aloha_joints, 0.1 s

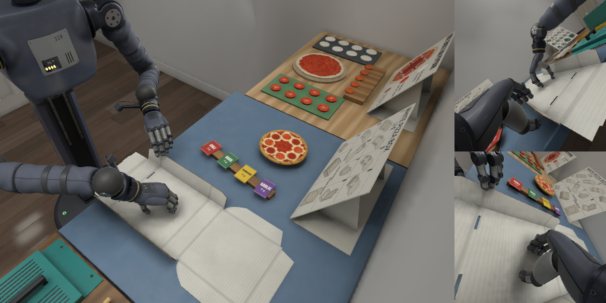R joints 61 23 -65 68 80 -59 -33, 626 -54 17, -1 0 -100, 40 92 0, 48, tips 15 15 125, 21 77 125, 4 77 125, -12 78 122, -28 80 109. L joints -3 26 -27 128 5 -41 18, 473 79 53, 51 -26 -82, -73 38 -57, 46, tips 15 -16 125, 21 -77 126, 4 -78 125, -12 -78 122, -28 -80 109. Torso joints 720. Base. Camera 1118 -332 821, -44 54 -72, 75 66 3
[-0.059, 0.462, -0.471, 2.242, 0.086, -0.712, 0.309, 0.48, 0.015, -0.016, 0.125, 0.021, -0.077, 0.126, 0.004, -0.078, 0.125, -0.012, -0.078, 0.122, -0.028, -0.080, 0.109, 1.066, 0.405, -1.137, 1.191, 1.402, -1.022, -0.570, 0.50, 0.015, 0.015, 0.125, 0.021, 0.077, 0.125, 0.004, 0.077, 0.125, -0.012, 0.078, 0.122, -0.028, 0.080, 0.109, 0.720, 0.000, 0.000, 0.000]

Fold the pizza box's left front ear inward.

[-0.021, 0.378, -0.517, 2.217, 0.035, -0.760, 0.296, 0.48, 0.015, -0.016, 0.125, 0.021, -0.077, 0.125, 0.004, -0.078, 0.125, -0.012, -0.078, 0.122, -0.028, -0.080, 0.109, 1.065, 0.398, -1.161, 1.159, 1.419, -0.995, -0.593, 0.49, 0.015, 0.016, 0.125, 0.021, 0.078, 0.125, 0.004, 0.078, 0.125, -0.012, 0.078, 0.122, -0.028, 0.080, 0.109, 0.720, 0.000, 0.000, 0.000]
